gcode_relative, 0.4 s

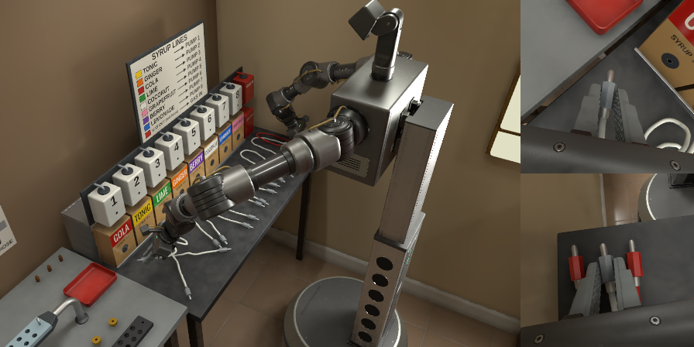R 444 -374 29, -59 -11 -80, -18 98 0, 16. L 535 592 108, 49 35 -80, 64 -76 6, 17. Camera -325 1288 1295, 41 -67 -62, -84 -53 1

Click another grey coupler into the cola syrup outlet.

T1 G91 G1 X0.2 Y-1.0 Z-6.4 A0.0 B0.0 C0.0 S0.5
T2 G91 G1 X48.5 Y-18.8 Z-31.0 A3.0 B0.7 C-26.6 S0.0
